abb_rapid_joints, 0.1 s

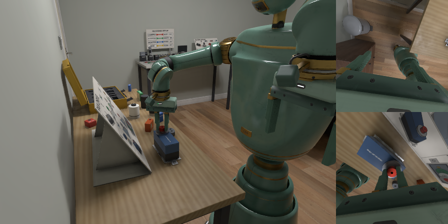R joints 82 35 -79 108 -141 116 158, 457 -135 101, 0 0 -100, 81 -59 0, 23. L joints 0 122 17 123 148 -93 66, 369 347 275, 0 0 -100, 0 -100 0, 110. Torso joints 302. Base. Camera 716 576 476, -34 -86 -38, -93 38 -1
T_ROB_R: MoveAbsJ [82.2,35.2,-79.3,107.9,-141.3,116.5,157.8], vmax, fine, tool0;
T_ROB_R: g_MoveTo 23.1;
T_ROB_L: MoveAbsJ [-0.3,122.1,17.3,123.5,148.2,-93.3,65.7], vmax, fine, tool0;
T_ROB_L: g_MoveTo 110.0;
Set_torso [302.4];
Set_base [0.0,0.0,0.0];

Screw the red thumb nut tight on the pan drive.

T_ROB_R: MoveAbsJ [82.3,35.1,-79.4,107.8,-141.2,116.4,157.3], vmax, fine, tool0;
T_ROB_R: g_MoveTo 35.1;
Set_base [-0.1,0.2,0.0];
